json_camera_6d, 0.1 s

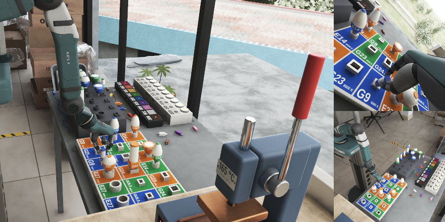R -240 146 1273, -10 90 42, 92 -8 39, 6, tips 15 31 124, 17 59 126, 7 45 63. Base. Camera 787, 10 -90 -42
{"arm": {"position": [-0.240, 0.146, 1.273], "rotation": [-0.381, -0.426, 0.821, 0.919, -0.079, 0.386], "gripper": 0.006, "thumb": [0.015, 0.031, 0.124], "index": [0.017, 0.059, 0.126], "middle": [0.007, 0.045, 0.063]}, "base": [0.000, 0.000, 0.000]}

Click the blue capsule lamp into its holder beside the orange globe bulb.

{"arm": {"position": [-0.240, 0.144, 1.273], "rotation": [-0.381, -0.425, 0.821, 0.919, -0.079, 0.385], "gripper": 0.009, "thumb": [0.015, 0.028, 0.124], "index": [0.017, 0.062, 0.125], "middle": [0.007, 0.045, 0.063]}, "base": [0.000, 0.000, 0.000]}
